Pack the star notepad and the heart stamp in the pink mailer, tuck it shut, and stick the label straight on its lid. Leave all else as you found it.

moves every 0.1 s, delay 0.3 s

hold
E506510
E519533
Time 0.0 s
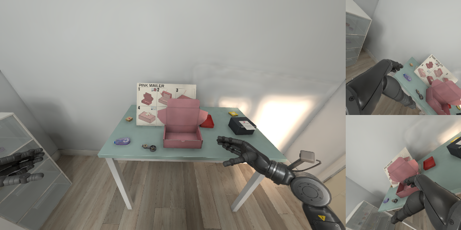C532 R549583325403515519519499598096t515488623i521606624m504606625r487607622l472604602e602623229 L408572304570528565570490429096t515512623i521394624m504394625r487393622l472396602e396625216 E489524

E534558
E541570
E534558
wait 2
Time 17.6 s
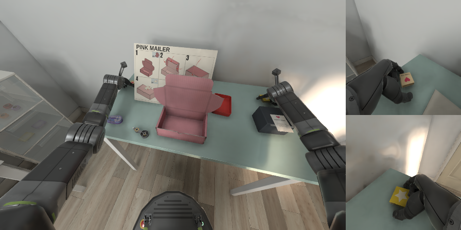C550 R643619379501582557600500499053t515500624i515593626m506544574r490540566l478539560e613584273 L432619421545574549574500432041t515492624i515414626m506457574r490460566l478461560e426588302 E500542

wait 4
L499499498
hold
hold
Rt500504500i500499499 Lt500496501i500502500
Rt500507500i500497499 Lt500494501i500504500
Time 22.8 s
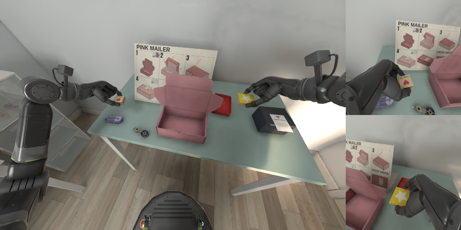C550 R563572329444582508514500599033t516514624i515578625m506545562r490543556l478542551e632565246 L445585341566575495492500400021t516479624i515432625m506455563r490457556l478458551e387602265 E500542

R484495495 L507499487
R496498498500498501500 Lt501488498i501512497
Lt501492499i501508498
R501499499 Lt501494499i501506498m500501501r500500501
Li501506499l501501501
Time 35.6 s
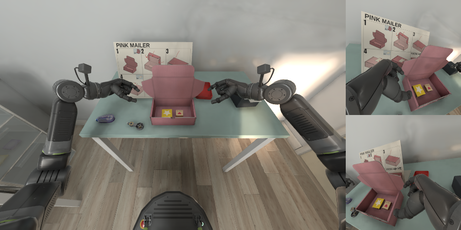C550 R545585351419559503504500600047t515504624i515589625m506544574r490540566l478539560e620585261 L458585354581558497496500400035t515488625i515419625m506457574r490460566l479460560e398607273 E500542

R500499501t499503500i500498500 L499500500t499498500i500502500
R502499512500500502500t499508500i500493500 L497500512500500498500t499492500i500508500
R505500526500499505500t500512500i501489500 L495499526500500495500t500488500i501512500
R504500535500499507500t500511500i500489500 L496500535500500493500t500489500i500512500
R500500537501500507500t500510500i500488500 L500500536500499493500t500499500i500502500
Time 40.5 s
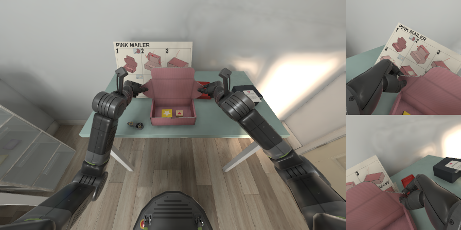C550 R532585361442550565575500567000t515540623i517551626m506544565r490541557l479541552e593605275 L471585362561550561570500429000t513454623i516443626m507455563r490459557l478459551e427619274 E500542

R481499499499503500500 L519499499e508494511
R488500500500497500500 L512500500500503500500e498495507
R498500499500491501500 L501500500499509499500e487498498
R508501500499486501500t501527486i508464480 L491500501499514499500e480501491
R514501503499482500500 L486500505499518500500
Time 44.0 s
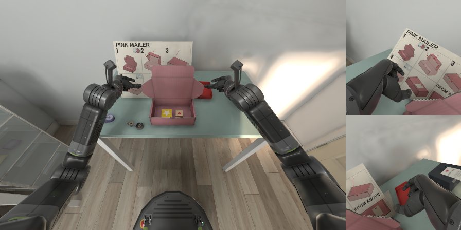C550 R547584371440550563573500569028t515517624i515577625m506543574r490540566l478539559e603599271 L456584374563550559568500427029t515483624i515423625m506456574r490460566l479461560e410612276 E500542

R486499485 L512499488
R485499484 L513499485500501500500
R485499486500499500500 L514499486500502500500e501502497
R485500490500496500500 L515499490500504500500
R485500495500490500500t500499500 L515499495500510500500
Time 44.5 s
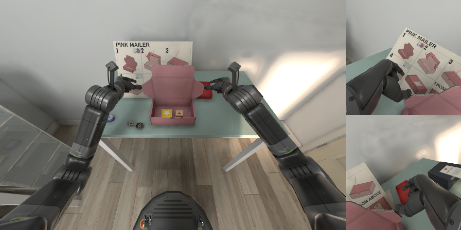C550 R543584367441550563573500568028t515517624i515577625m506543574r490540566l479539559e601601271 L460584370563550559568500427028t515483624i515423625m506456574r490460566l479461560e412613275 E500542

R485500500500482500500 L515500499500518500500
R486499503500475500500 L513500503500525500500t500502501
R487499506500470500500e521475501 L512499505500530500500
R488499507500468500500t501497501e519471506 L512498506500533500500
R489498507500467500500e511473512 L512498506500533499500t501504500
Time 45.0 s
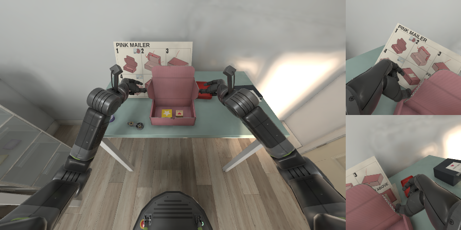C550 R535585364430550551559500581027t515518624i515577625m506543574r490540566l479539559e604599271 L468585367573550546553500415026t515481624i515423625m506456574r490460566l479461560e407611275 E500542

R488498506500466501500e499480518 L513498506499534499500t501504500
R486498506500466501500t501497500e485488525 L514498505500535499500t502504500
R487497503500470501500t502498500 L513497503501530499500
R491497500501482501500 L509497500501517499500
Lt503500500
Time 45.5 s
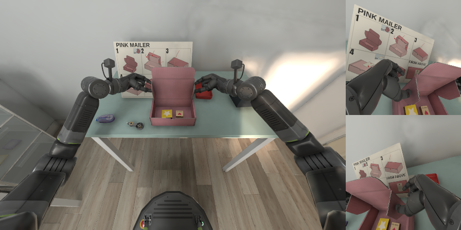C550 R529585367414551504505501600029t514516625i515577625m506543574r490540566l479539559e606588278 L475585369586551497497499400029t513484624i515423625m506456574r490460566l479461560e403598285 E500542

Rt503501500 Lt503499500
Rt503502500 L500499498500500500500t504498500
L500500499t504497500
Rt503503500
Ri500498500 L501499498t502497500i499502500
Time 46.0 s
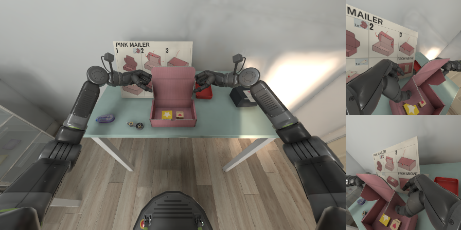C550 R526584367414550485483500599031t514514624i515577625m506543574r490540566l479539559e603587282 L477584368584550478475500403032t514486624i515423625m506456574r490460566l479461560e406596289 E500542

R497499493500499500500t501505500i500495500 L503498493t501495500i500505500
R495499487t501505500i500495500 L506499486500498500500i500505500
R495499487t501505500i500495500 L508499486t501495500i500505500
R494499492t501500500i500495500 L507499491t502495500i500505500
R493499497i500495500 L507499497t502501500i500505500
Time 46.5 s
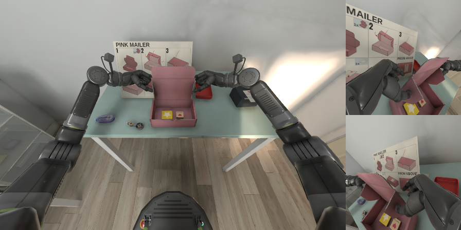C550 R525585365415550485482500598026t514517624i515574625m506543574r490540566l479539559e603587281 L478584367584550478475500403027t514483624i515426625m506456574r490460566l479461560e405597287 E500542

R491500499i500495500 L508499499i500505500
R491499500t502500500i500495500 L509499500i500505500
R491499501i500495500 L510499501i500505500
R491498501t502504500i500497499 L509499502i500506500
R492499502t502509499i501493498m500500499r500500499l500500499 L507499502i500506500
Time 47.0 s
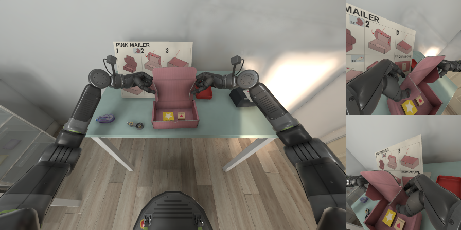C550 R522585363415550484482500598023t513517624i515567626m506543574r490540566l479539559e603588281 L481584364584550479476500403023t514483624i515433626m506456574r490460566l479461560e406598287 E500542

R494498502t502511499i501493498r500500498l500500498 L505499502i500506500
R496498502m500500498r500500497 L504499502i501506500
R497499501i501493498 Li501506500
Rt500505499i501492498l500500499 L501498500t501495500i501505499
Rt500506499i501492498m500500499r500501498l500500499 Lt502481497i503515493m500500498r500500498l500500498
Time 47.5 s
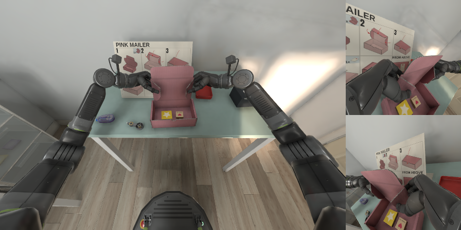C550 R519584365415550485482500598016t514522624i515563625m507543572r490540565l479539558e600588283 L485584366584550479476500403021t514484624i516442626m506456574r490460566l479461560e408597289 E500542

Rt500508498i501492498m500501498l500501498 Lt503468492i505525487m500500497r500500497l501500497
Rt500509498i501493498m500500497r500501498 L500499499t503465489i505528484m500500497
Rt500510498i501492498m500500497r500500497l500501498 Lt501477492i503519489m500500497r500500497l501499497
Rt501510498i502492498m500500497l500501498 Lt501483495i503515493m500500497r500500497
Rt501510498i502491497m500500497r500500497l500501498 Lt500492498i501507498m500500497l500500498
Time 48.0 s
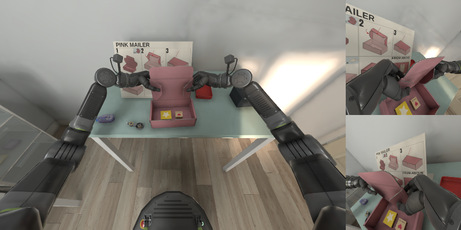C550 R518584365415550485482500598010t514526623i516557624m507544570r490541562l478540556e600588283 L485584366584550479476500403002t516472623i518453622m506456572r490460564l479461558e409597289 E500542

Rt501511498i502490497l500501498 Lm500500497r500500497l500500498
Rm500501498r499501498l500501498 Lm500500497l500500498
Rt500510497i501491497m500501498 Lt500487497i502512495m500500497r500499497l500499498
Rt500509497i501491497r500501498l500500499
Rm500501498r500501499 Lt501486497m500499497r500499498l500499498
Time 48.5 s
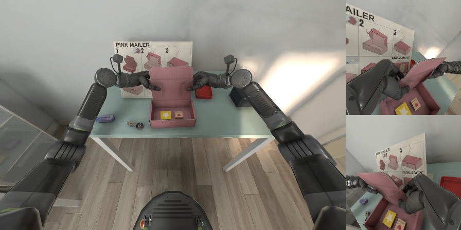C550 R518585365415550485482500598000t515533623i518552623m507544565r490541558l478542553e600588283 L485584366584550479476500403003t516472623i518453624m506456567r490460560l479460554e409597289 E500542

Rt500509497r500501499 Lt501485496i501513494
R500498498t500511497i501491497 Lt501481494i502516492r499499499l500499499
Lt501486496i501512495r499499499l500499499
Li501511495
Rt500507498i501494498 Lt501491498i502507497
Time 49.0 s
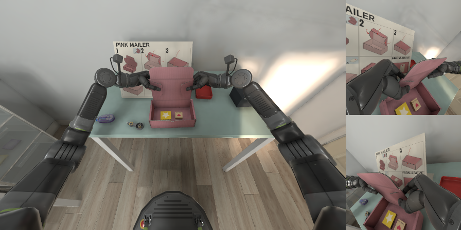C550 R518585365415550485482500598000t515534623i517551623m507545562r490543556l478542551e600588283 L485584366584550479476500403003t516472624i519454624m506455563r490459557l478459551e409597289 E500542

Rt500501499i500499499 Lt500498500i501501500l500501500
R501499498t500499500i500501500 L499499498t501501500i501499500r500500501
R502499496t500499500i500502500 L498499497t500501500i500499500
R503499496t500499500i500502500 L497499497t500502499i500498499
R506498497t500499499i500501499 L494499497t500502499i500495500
R508498497t501494500i499510500m500499503r500499502l500499502 L491499497t500505500i499485500m500501503r500500502l501500501
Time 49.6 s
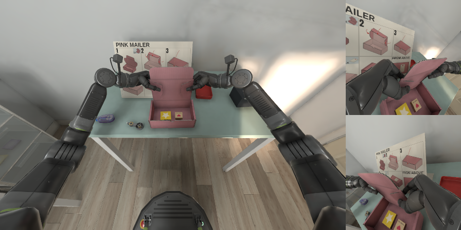C550 R519585365415550485482500598003t515531623i517553624m507545562r490543556l478542551e601588283 L485584366584550479476500403005t516474624i518453624m506455563r490458557l478459551e408598289 E500542

R511498497t501487500i499519500m500500504r500497504l500499503 L489499497t499511500i497475499m500501506l501501505
R514498498t501485500i499522499m500499508r500498506l501498505 L486499498t499517500i496467497r500502506
R517499499i499512500m500500505r500500504l501500503 L483499499t500522499i498476500m500500506r500501504l500501503
R521500500t500498501i500503501m499500506r500500503l501498503 L479499500t500519499i499483501m500500506r500500504l501502503
R525499500t500504501i500498501m499499504r500500502l501499503 L475498501t500514500i500488502r500500502l501501503
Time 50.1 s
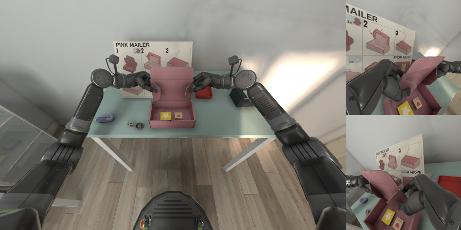C550 R523584363415550485482500598021t515521624i516569625m507545566r490541559l478541554e603588281 L481584365584550479476500403025t515484624i517433624m506456567r490458559l478460554e406598287 E500542

R527494500500500499500m500499504r500500502 L471502500501501501500t500511499i500489502r500500502l501500503
R527482499502501496500t500504500r500500502 L470510498501503503500i500487500m500500501r500500502
R521468498504503490500r500500502l500500501e515474500 L475519495502506506500i500489498r500500502
R505455494508507481500 L486525492504511510500l500500501
R490447492511509474500 L495529490505514513500
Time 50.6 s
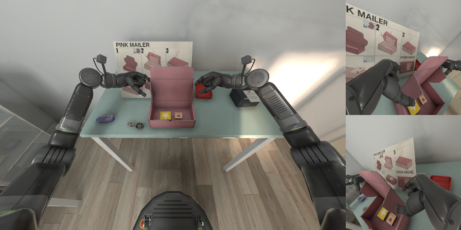C550 R535583363415551485483500598027t515517625i515575625m506543574r490541564l479539559e608586277 L468585366584551479475500403065t515510623i515403626m506456574r490459564l479461559e400596285 E500542

R481446492512510471500 L500528490505515514500
R473452494512511471500 L501523492504513512500
R460461497512511472500 L500512495502507507500
R448473499511510475500 L500503498501502503500
R440485501509508478500 L499499499
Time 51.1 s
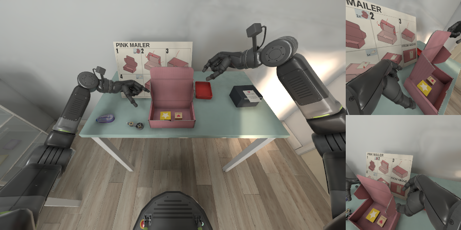C550 R534561362441581505494489599025t515519624i515575625m507543574r490541566l479539559e609564286 L463600362566567467455501411070t515512623i515399625m506456574r490459566l479461560e400595286 E500542

R436494502508507480500
R435499503508506482500e434473526
R439499503508506484500e435473518
R447499503507505485500
R461498501505504489500
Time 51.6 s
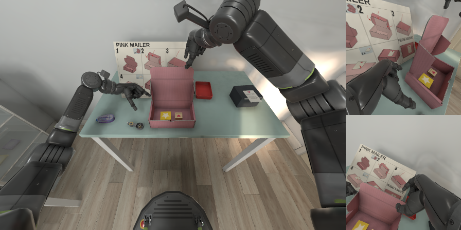C550 R508552364481595526502474597025t515519624i515575625m507543574r490541566l479539559e580547304 L463602361562571466452500412070t515512623i515399625m506456574r490459566l479461560e401595286 E500542

R480499500
R496499500501501499500
hold
hold
hold
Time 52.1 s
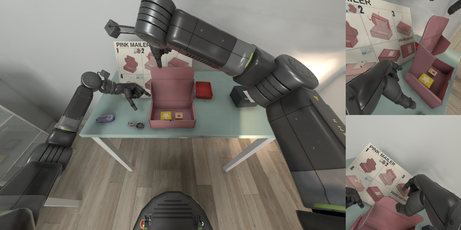C550 R489552366501594534503466594025t515519624i515575625m507543574r490541566l479539559e561540308 L463602361562571466452500412070t515512623i515399625m506456574r490459566l479461560e401595286 E500542

hold
hold
hold
hold
hold
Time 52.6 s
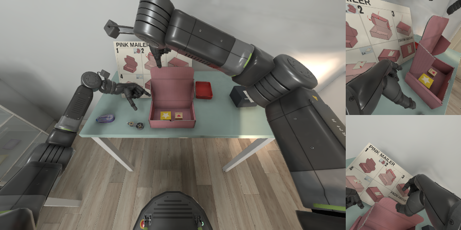C550 R488552366501594534503466594025t515519624i515575625m507543574r490541566l479539559e561540308 L463602361562571466452500412070t515512623i515399625m506456574r490459566l479461560e401595286 E500542

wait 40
R501501498 L503500498
R498508496t500506500i500495500 L510505493
R496517495t500511500i500489500 L518511489
R497521496t500511500i500489500 L520512488
R500521498t500504499i500496499 L518510490
R501520499t501514496i502487496m500500497r500500498l500500498 L517509492
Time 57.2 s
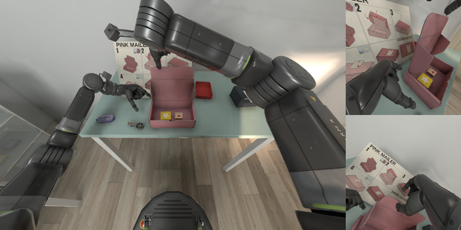C550 R487556366501594534503466594018t515524624i515571625m507543574r490541566l479539559e560542308 L466605359562571466452500412070t515512623i515398625m506456574r490459566l479461560e401597284 E500542

R501519499t499500500i500499500m499500500r500500501l501500500 L515508494
R501512499t501509498i501491498m500500499r500500499l500500499 L510504496
R501503499t502516494i503484494m500500497r500500497l500501498 Li501496499
Rt503524490i504477490r500500497l501500497 Li501496499
Rt501515494i502487495m500500497r500500497l501501497
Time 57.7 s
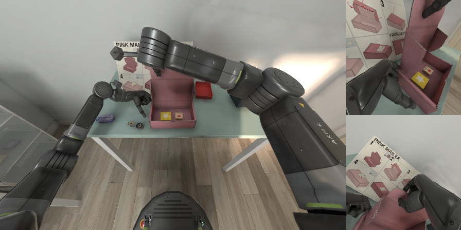C550 R487565365501594534503466594003t515534623i516560624m506543572r490540565l479539559e561548308 L473609355562571466452500412070t515512623i515397625m506456574r490459566l479461560e403601282 E500542

Rt500507498i500494498m500500497r500500497l501501498 L501499499i500499500
Rt500498501i499502501m500500497l500500498
Rt500494502i499504502m500500497r500500497l500500498
Rt500493502i499505502m500500497r500501498l500500498
Rt500497501i500502501m500500499l500501499
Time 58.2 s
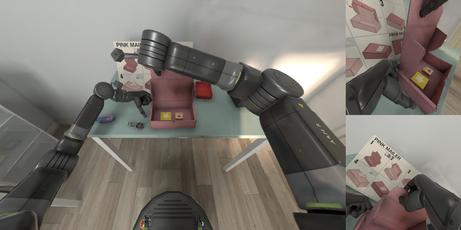C550 R487566365501594534503466594000t516540621i517555623m506544568r490541560l479540555e561549309 L474609355562571466452500412072t515512623i516395624m506456574r490459566l479461560e403601282 E500542

Rt499497501i499504501m500500509r500500507l500499506 Lm500500501
Rt500502501i500499501
Ri500498501
Rt500504500i500496500 L501499499
Rt500504500i500500499
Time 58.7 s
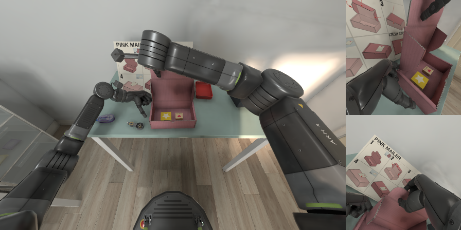C550 R487566365501594534503466594003t515534624i516560625m507543572r490540564l479539558e561549308 L474609355562571466452500412071t515512623i516396624m506456575r490459566l479461560e403601282 E500542

Rt500504500
Ri500501500
Rt500503500i500501500 Lm500500499
Rt500503500
Rt500504499i501495499m500500499
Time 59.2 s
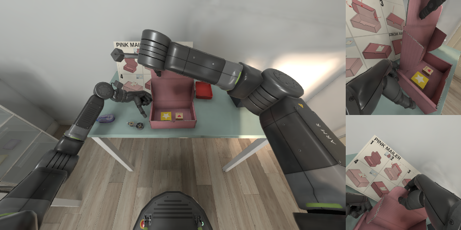C550 R487566365501594534503466594000t516540624i516560625m507544574r490541566l479539559e561548309 L474610355562571466452500412071t515512623i516396624m506456575r490459566l479461560e403601282 E500542

Rt501513495i502485495m500499497r500500498l500500498
Rt502522489i504475489m500500497r500500497l501500497
Rt503527485i505473486m500500497
R501500496505499500500t503526486i505474487m500500497r500500497l501501497
R501500490511498500500m500500497r500500497e510502499
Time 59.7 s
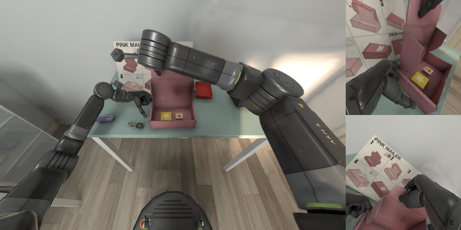C550 R487566365501594534503466594000t516544623i516557625m507544572r490541564l479539558e561549308 L474610355562571466452500412071t515512623i516396624m506456574r490459566l479461560e403601282 E500542

R502501486518498500500m500500497l500500498e512504499
R502503486523499500500m500500497r500500497l500500498e510508499
R501506487527500501500e507512499
R501507488528500501500m500500497r500501497l500501498
R501509489528500500500
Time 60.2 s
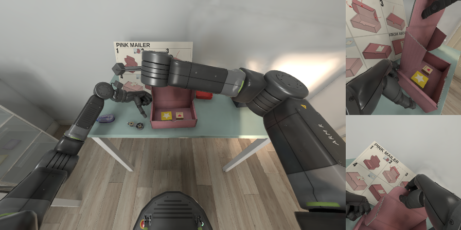C550 R487566362501584555501445584000t515545623i516557625m507544567r490541560l479540554e565550308 L474610355562571466452500412071t515512623i515395624m506456574r490459566l479461560e403601282 E500542

R501511491528500500500 Lm500500501
R500512493527500500500m500501498r499501499l500501499e494516500 Li500498499
R500513496525500500500e493517500
R500514500523500500500t504523488i505473486r499501499l500501499e494524498
R500515502521500500500e495531496
